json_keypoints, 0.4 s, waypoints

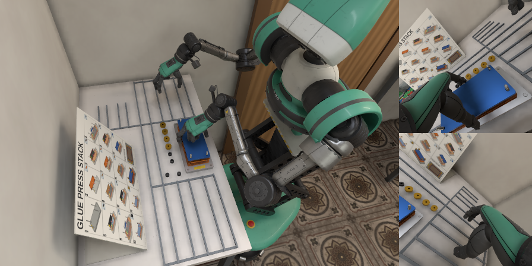R 432 -314 119, -1 0 -100, 100 8 -1, 73, tips 15 3 124, 24 91 126, 7 91 125, -10 40 66, -22 39 59. L 382 -71 63, 1 1 -100, -100 0 -1, 96, tips 15 9 124, 24 -102 125, 6 -102 125, -10 -40 65, -21 -40 59. Base. Camera 585 576 948, -21 -59 -78, -97 25 6
{"right": {"points": [432.8, -314.5, 239.3, 385.3, -317.9, 119.7, 478.0, -310.1, 118.8], "thumb": [14.6, 2.7, 124.4], "index": [23.7, 90.7, 125.6], "middle": [6.5, 90.7, 125.0], "ring": [-9.6, 40.0, 65.8], "little": [-21.6, 38.9, 59.1]}, "left": {"points": [380.7, -72.3, 182.7, 324.0, -71.2, 62.1, 440.0, -71.7, 63.4], "thumb": [14.9, 8.8, 124.1], "index": [23.7, -102.4, 125.5], "middle": [6.4, -102.1, 125.4], "ring": [-9.8, -40.0, 65.2], "little": [-21.3, -39.5, 58.8]}, "base": [0.0, 0.0, 0.000]}

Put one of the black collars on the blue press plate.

{"right": {"points": [432.8, -314.4, 239.3, 385.1, -317.9, 119.8, 478.2, -310.0, 118.9], "thumb": [14.6, 2.2, 124.4], "index": [23.6, 91.3, 125.6], "middle": [6.5, 91.3, 125.1], "ring": [-9.6, 40.0, 65.3], "little": [-21.4, 38.9, 59.2]}, "left": {"points": [380.5, -72.3, 234.4, 323.9, -71.3, 113.8, 439.8, -71.8, 115.1], "thumb": [14.9, 8.9, 124.3], "index": [23.7, -102.3, 125.6], "middle": [6.3, -102.1, 125.3], "ring": [-9.9, -40.2, 65.7], "little": [-21.0, -39.5, 59.1]}, "base": [0.1, 0.0, 0.000]}
